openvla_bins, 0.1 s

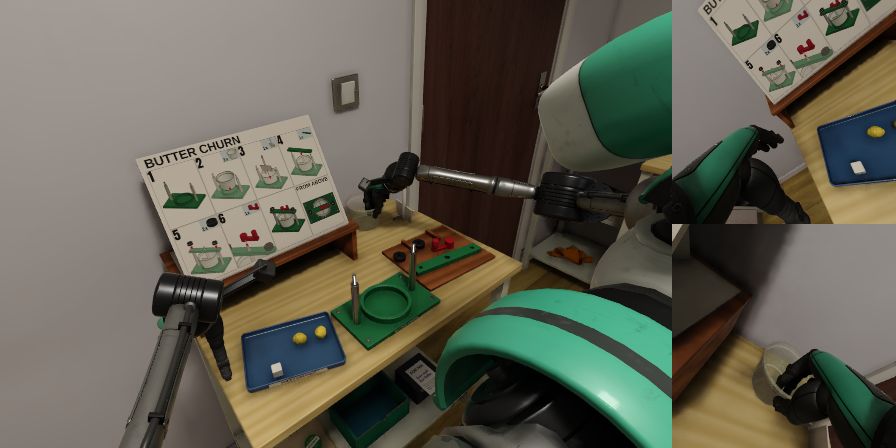R 108 -33 1071, 1 77 63, -43 -57 70, 2, tips 15 37 124, 24 54 126, 6 56 125, -10 40 66, -21 39 59. L -202 204 609, 8 85 52, 59 38 -71, 96, tips 15 12 123, 21 -106 124, 4 -106 125, -13 -107 122, -28 -104 102. Base. Camera 601, -8 -85 -52

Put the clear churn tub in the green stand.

128 127 127 128 128 128 0 127 125 128 128 130 128 128 127 128 128 128 128 128 128 128 128 128 128 128 128 128 255 128 128 128 128 128 128 128 128 128 128 128 128 128 128 128 128 128 128
